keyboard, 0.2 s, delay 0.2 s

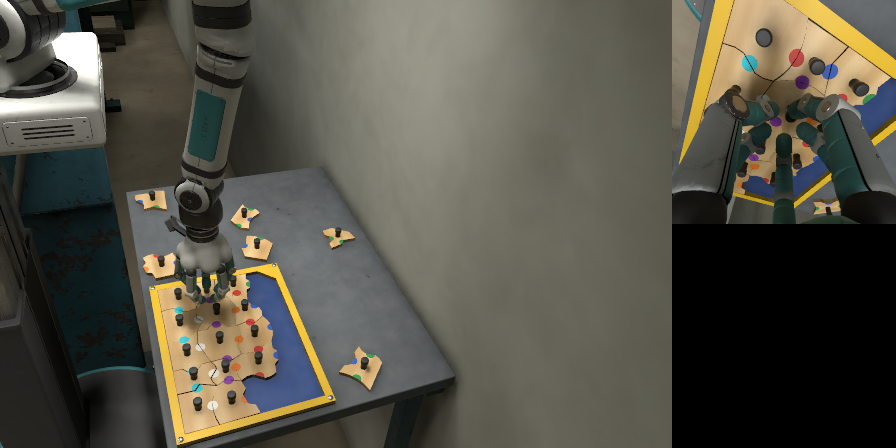R -192 835 819, 0 100 -1, 100 0 -7, 26, tips 0 -21 146, 20 -6 146, 12 18 147, -12 17 146, -21 -7 146. Base. Camera 1751, 5 62 79, 100 -9 0

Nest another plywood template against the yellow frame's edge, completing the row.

> a34 w36
